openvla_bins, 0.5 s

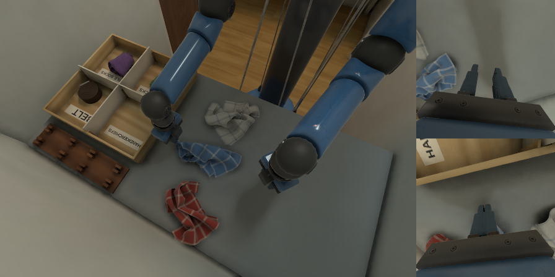R -124 -1 741, 5 38 92, 50 -81 31, 2. L 180 119 613, 4 38 92, 42 83 -36, 32. Base. Camera 731, -4 -37 -93

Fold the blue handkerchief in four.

128 128 128 128 128 128 12 109 125 137 131 146 170 87 128 128 128
